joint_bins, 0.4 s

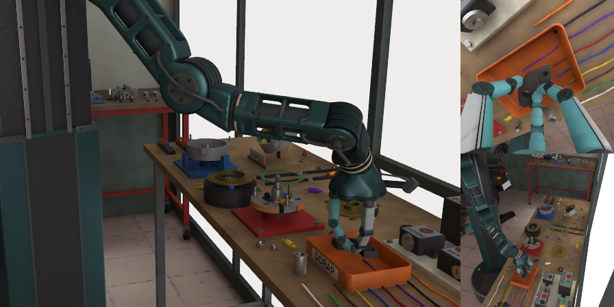R joints -31 32 54 38 -71 107, 480 311 51, 0 1 -100, 9 -100 0, 14, tips 0 -35 151, 5 3 153, -5 3 153. Torso joints 811. Base. Camera 1032 -524 480, -70 66 -26, 68 73 2

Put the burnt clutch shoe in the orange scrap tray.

128 136 92 136 149 109 67 128 128 128 128 128 128 128 128 128 128 128 128 128
